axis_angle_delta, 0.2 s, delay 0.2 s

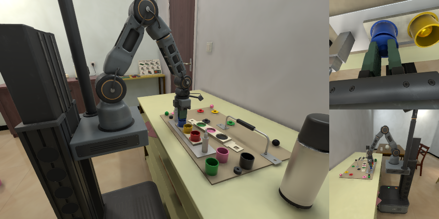R 402 46 845, -1 0 -100, 0 -100 0, 15. Base. Camera 90 -632 1181, 28 89 -37, 95 -31 -4

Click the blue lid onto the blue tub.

position: 0.0 0.0 -1.3; rotation: 0.43 -0.90 0.01 0.5; gripper: 0.9
